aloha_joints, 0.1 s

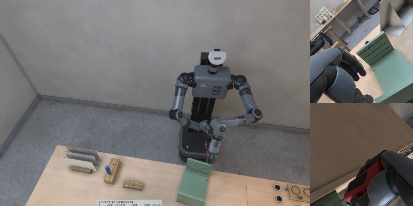R joints 61 22 -125 94 -30 -78 21, 466 33 39, 98 -20 -2, 17 85 -50, 35, tips 17 21 123, 26 71 125, 6 73 124, -14 66 121. L joints 69 35 -55 95 46 -82 57, 652 -8 319, 0 0 -100, -98 20 0, 40, tips 17 -18 124, 26 -75 125, 6 -75 124, -15 -76 121. Torso joints 686. Base. Camera 1434 -253 1778, -64 -10 -77, -12 99 -4
[1.201, 0.605, -0.967, 1.665, 0.805, -1.424, 0.987, 0.42, 0.017, -0.018, 0.124, 0.026, -0.075, 0.125, 0.006, -0.075, 0.124, -0.015, -0.076, 0.121, 1.066, 0.381, -2.185, 1.637, -0.529, -1.364, 0.373, 0.37, 0.017, 0.021, 0.123, 0.026, 0.071, 0.125, 0.006, 0.073, 0.124, -0.014, 0.066, 0.121, 0.686, 0.000, 0.000, 0.000]

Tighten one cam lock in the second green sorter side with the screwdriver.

[1.135, 0.569, -1.022, 1.616, 0.730, -1.330, 0.984, 0.42, 0.017, -0.018, 0.124, 0.027, -0.075, 0.125, 0.006, -0.076, 0.125, -0.015, -0.076, 0.121, 1.068, 0.393, -2.181, 1.638, -0.527, -1.359, 0.375, 0.21, 0.022, 0.064, 0.106, 0.023, 0.039, 0.113, 0.006, 0.052, 0.115, -0.015, 0.066, 0.120, 0.686, 0.000, 0.000, 0.000]
